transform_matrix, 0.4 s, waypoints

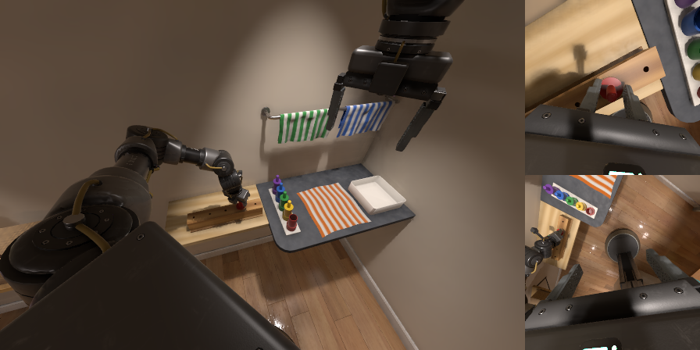R 454 57 618, 0 0 -100, 0 -100 0, 110. L 490 432 95, 24 4 -97, 17 -99 0, 38. Base. Head 35 44. Camera 118 48 779, 60 41 -69, 57 -82 0
right matrix: 1.000 0.000 0.000 0.454 0.000 -1.000 -0.001 0.057 0.000 0.001 -1.000 0.618; gripper: 0.110
left matrix: 0.956 0.170 0.239 0.490 0.165 -0.985 0.041 0.432 0.242 0.000 -0.970 0.095; gripper: 0.038
base: 0.000 0.000 0.000
head: 0.603 0.761

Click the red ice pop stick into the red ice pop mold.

right matrix: 1.000 0.000 0.000 0.454 0.000 -1.000 0.000 0.056 0.000 0.000 -1.000 0.618
left matrix: 0.955 0.170 0.241 0.489 0.167 -0.985 0.035 0.432 0.244 0.007 -0.970 0.092; gripper: 0.034
